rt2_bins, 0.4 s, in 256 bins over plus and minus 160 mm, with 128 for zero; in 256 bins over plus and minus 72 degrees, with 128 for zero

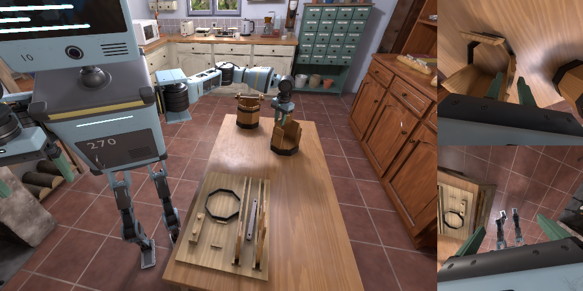R 417 -113 1185, 0 0 -100, 0 -100 0, 110. L 46 779 937, 0 -1 -100, -97 -25 0, 32. Base. Camera 836 159 1510, -75 26 -61, 34 94 -2

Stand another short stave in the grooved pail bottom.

0 128 128 128 128 128 128 0 146 115 167 128 128 131 163 128 128 128
